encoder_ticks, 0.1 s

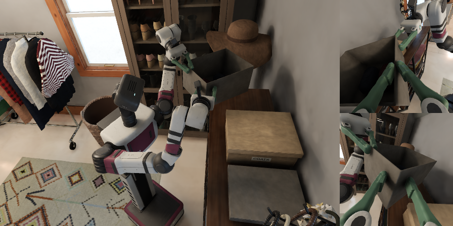R joints 105 -3 75 93 -80 -8, 363 229 1613, -38 90 -19, 92 39 -1, 46. L joints 68 136 92 -40 87 7, 239 276 1643, 87 -24 -43, -29 -95 -5, 4. Torso joints 926. Camera 725 -377 2193, -49 50 -71, 77 63 -9
3248,2013,2898,3106,1136,1957,46,2820,3598,3090,1591,3042,2124,4,926

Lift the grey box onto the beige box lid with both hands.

3218,2018,2960,3105,1127,1986,28,2826,3611,3124,1608,3016,2140,0,926
